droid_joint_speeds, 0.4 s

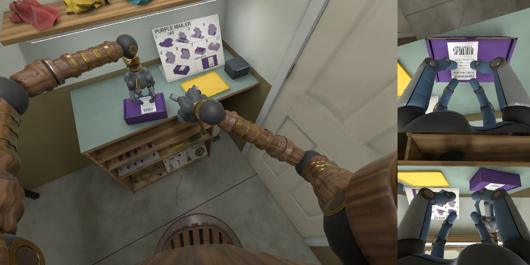R joints 52 40 -95 131 9 -79 -2, 661 -13 1033, 74 28 -61, 15 82 56, 60, tips 0 -40 179, 40 0 179, 0 40 179, -40 0 179. L joints 33 81 -98 78 83 -81 6, 790 184 962, -1 -1 -100, -78 63 0, 50, tips 0 35 179, 34 0 179, 0 -35 179, -35 0 179. Torso joints 414. Base. Head -7 57. Camera 107 -9 1644, 53 -7 -84, -13 -99 0

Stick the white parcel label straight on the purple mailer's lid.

[0.00, 0.00, 0.00, 0.00, 0.00, 0.00, 0.00, 0.69, 0.000, 0.000, 0.000, 0.000, 0.000, 0.000, 0.000, 0.000, 0.000, 0.000, 0.000, 0.000, -0.05, -0.06, -0.01, -0.12, -0.04, 0.04, -0.06, 0.74, 0.000, 0.000, 0.000, 0.000, 0.000, 0.000, 0.000, 0.000, 0.000, 0.000, 0.000, 0.000, 0.000, 0.000, 0.000, 0.000, 0.00, 0.00]
